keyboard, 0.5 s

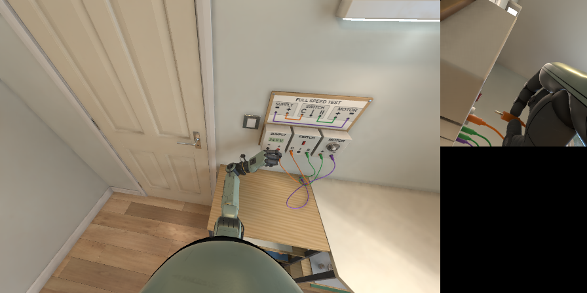R 312 577 491, 100 6 -5, 6 -99 -14, 0, tips 21 43 128, 26 66 131, 8 54 76, -14 51 68. Base. Camera 854, 0 70 71, 100 0 0

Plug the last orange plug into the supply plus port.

> d4 f1 w7 i5 q4
